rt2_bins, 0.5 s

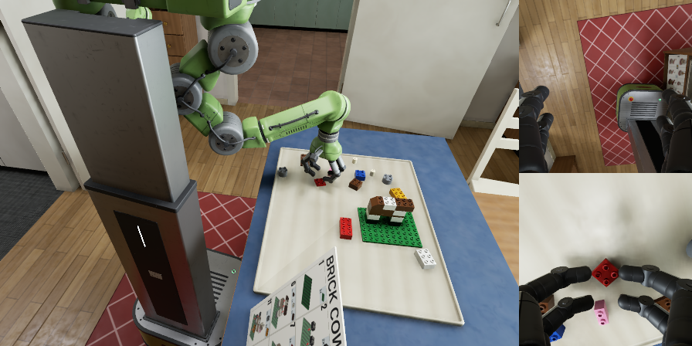R 196 -444 903, 0 -1 -100, 28 96 -1, 27, tips 18 -21 130, 18 22 130, -18 21 130, -18 -21 130. L 490 359 997, 0 0 -100, 0 -100 0, 126, tips 18 74 147, 18 -74 147, -18 -74 147, -18 74 147. Base. Camera -614 -493 1580, 72 23 -65, 32 -95 1

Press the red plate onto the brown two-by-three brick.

0 129 129 121 129 129 129 200 128 128 128 128 128 128 128 128 128 128 128 128 128 128 128 128 128 128 0 128 128 128 128 128 128 128 128 128 128 128 128 128 128 128
